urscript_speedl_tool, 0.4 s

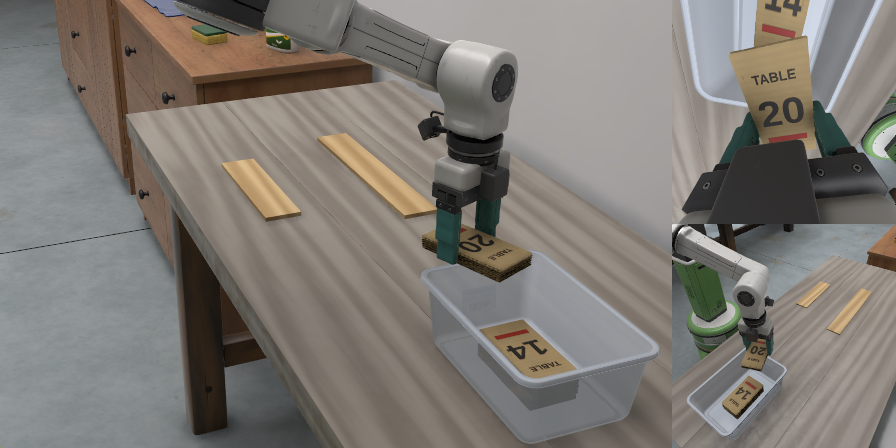R 171 563 1099, -1 100 1, -72 0 -69, 66. Base. Camera 1498, 0 44 90, 100 0 0

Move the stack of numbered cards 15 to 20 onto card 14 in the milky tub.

speedl(in_tool([0.208, 0.038, -0.002, 0.00, 0.01, 0.70]), a=5)
rq_move(118)
set_base([0.000, 0.000, 0.000])
